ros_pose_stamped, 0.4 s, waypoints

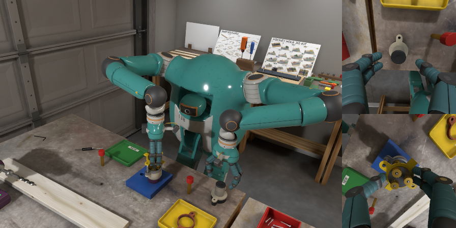R 452 28 133, 2 1 -100, 75 66 2, 50, tips 0 -34 145, 12 33 147, -12 34 146. L 364 259 89, -1 0 -100, -1 -100 0, 68, tips 0 43 145, 12 -42 147, -12 -42 147. Base. Camera 1101 511 721, -75 -48 -45, -56 83 4
right_pose: {position: {x: 0.4522, y: 0.0279, z: 0.1335}, orientation: {x: 0.411, y: 0.912, z: 0.008, w: 0.008}}
right_gripper: {position: 0.0497}
right_thumb: {thumb_x: 0.0000, thumb_y: -0.0338, thumb_z: 0.1451}
right_index: {index_x: 0.0115, index_y: 0.0325, index_z: 0.1465}
right_middle: {middle_x: -0.0115, middle_y: 0.0336, middle_z: 0.1464}
left_pose: {position: {x: 0.3637, y: 0.2587, z: 0.0889}, orientation: {x: -1.000, y: 0.005, z: 0.003, w: 0.001}}
left_gripper: {position: 0.0684}
left_thumb: {thumb_x: 0.0000, thumb_y: 0.0434, thumb_z: 0.1454}
left_index: {index_x: 0.0115, index_y: -0.0423, index_z: 0.1467}
left_middle: {middle_x: -0.0115, middle_y: -0.0420, middle_z: 0.1465}
base: {forward: 0.0000, left: 0.0000, turn_left: 0.000}

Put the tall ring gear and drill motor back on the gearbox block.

right_pose: {position: {x: 0.4511, y: 0.0284, z: 0.1309}, orientation: {x: 0.410, y: 0.912, z: 0.008, w: 0.008}}
right_gripper: {position: 0.0352}
right_thumb: {thumb_x: 0.0000, thumb_y: -0.0261, thumb_z: 0.1435}
right_index: {index_x: 0.0115, index_y: 0.0259, index_z: 0.1455}
right_middle: {middle_x: -0.0115, middle_y: 0.0267, middle_z: 0.1454}
left_pose: {position: {x: 0.3636, y: 0.2588, z: 0.0890}, orientation: {x: -1.000, y: 0.005, z: 0.003, w: 0.001}}
left_gripper: {position: 0.0688}
left_thumb: {thumb_x: 0.0000, thumb_y: 0.0438, thumb_z: 0.1454}
left_index: {index_x: 0.0115, index_y: -0.0426, index_z: 0.1467}
left_middle: {middle_x: -0.0115, middle_y: -0.0417, middle_z: 0.1466}
base: {forward: -0.0001, left: -0.0001, turn_left: 0.000}
